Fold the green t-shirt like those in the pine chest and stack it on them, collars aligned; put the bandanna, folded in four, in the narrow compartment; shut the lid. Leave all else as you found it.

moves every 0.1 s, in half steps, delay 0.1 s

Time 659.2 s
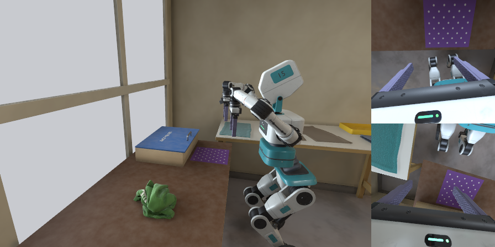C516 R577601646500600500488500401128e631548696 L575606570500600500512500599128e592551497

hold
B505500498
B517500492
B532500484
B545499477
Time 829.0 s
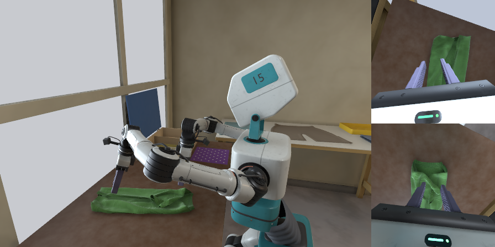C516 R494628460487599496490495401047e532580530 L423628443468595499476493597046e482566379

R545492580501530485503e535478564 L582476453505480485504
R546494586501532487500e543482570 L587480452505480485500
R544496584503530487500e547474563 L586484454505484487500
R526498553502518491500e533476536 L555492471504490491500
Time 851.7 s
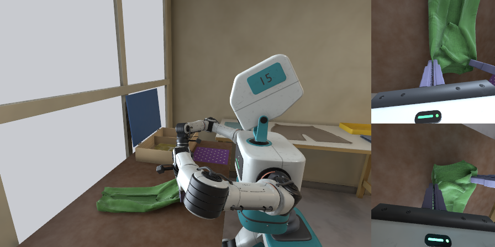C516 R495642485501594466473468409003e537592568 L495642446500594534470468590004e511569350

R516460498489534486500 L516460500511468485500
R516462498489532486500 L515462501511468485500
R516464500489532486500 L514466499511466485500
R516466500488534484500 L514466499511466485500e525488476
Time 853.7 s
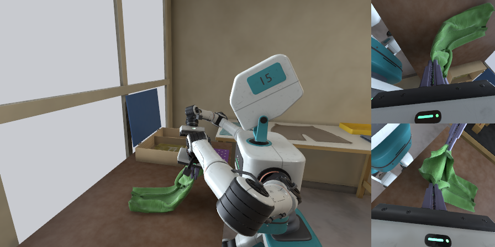C516 R507615486501582442404485477003e553585577 L508615446499582558403485520004e527564334

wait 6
R500500500500502500500
R498500500 L500500500500496498500
R490496502498512492500 L491496498500486492500
R480492502498524482500 L479494497502476483500e506494499
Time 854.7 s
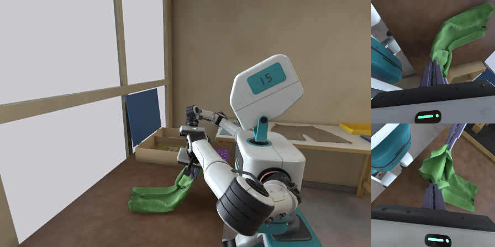C516 R507615486501582442404485478003e553585577 L507615446499582558403485519004e527564335

R474492502497530478500 L472492496503470477500
R474494502497532478500 L475492497503470477500
R474494504497530478500 L475494497503470479500
R472494502497530478500 L473496498503470479500
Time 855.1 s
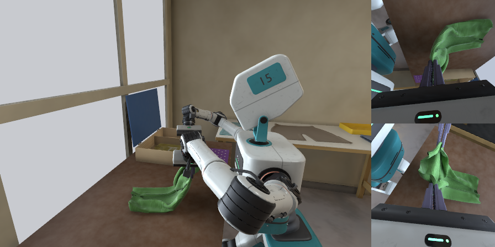C516 R502613486501580441400500498003e551584576 L502613445500581559400500499004e527563335

R472496502497530478500 L471496498503470479500
R472498502497530478500 L471498498503470479500
R470500503498530480500 L471500498501470479500
R470502503499528480500e490488492 L471500498499472480500
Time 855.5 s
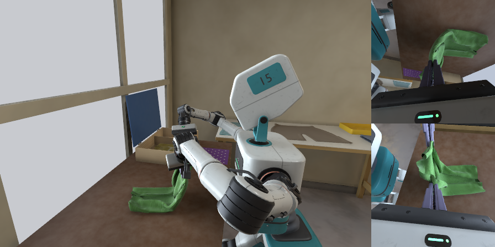C516 R496613486501579439404517520003e548584575 L496613445499579561404517477004e527564335

R470502503501526479500 L469502499499472480500
R469502501502526481500 L469504497501474479500
R467506501500528482500 L469506497501474479500e494492512
R467506501499528480500 L469506499499474480500
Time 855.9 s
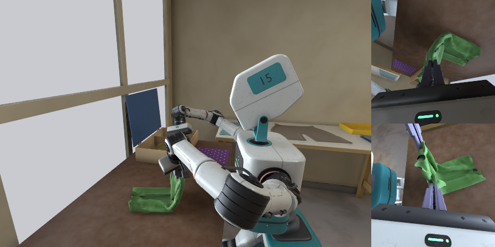C516 R489613487501579439414532539003e545581572 L489613444499579562415532458004e525563337

R467508501499526480500 L467506501499472480500
R467508499499526480500 L467508499499472480500
R467508499499528480500 L469508499499474480500
R469508501502528481500 L469508499499474480500
